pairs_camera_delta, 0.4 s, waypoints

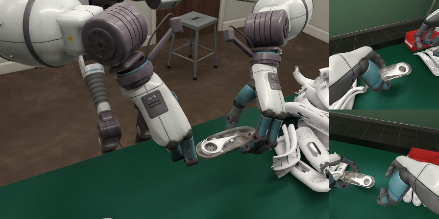R 31 61 641, 22 44 87, 35 80 -50, 26, tips 24 26 134, 25 91 136, 8 54 93. L 173 62 728, -41 79 45, -42 -60 68, 47, tips 22 -23 153, 30 -92 155, 6 -89 155. Camera 655, 1 -81 -58

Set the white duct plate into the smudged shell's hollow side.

R: position x=+0 y=+0 z=+0 grip=+85 thumb thumb_x=-1 thumb_y=-39 thumb_z=+18 index index_x=+4 index_y=+36 index_z=+18 middle middle_x=-2 middle_y=+72 middle_z=+61 | L: position x=+0 y=+0 z=+0 grip=-15 thumb thumb_x=+0 thumb_y=-3 thumb_z=-1 index index_x=+0 index_y=+2 index_z=-1 middle middle_x=+0 middle_y=+1 middle_z=+0
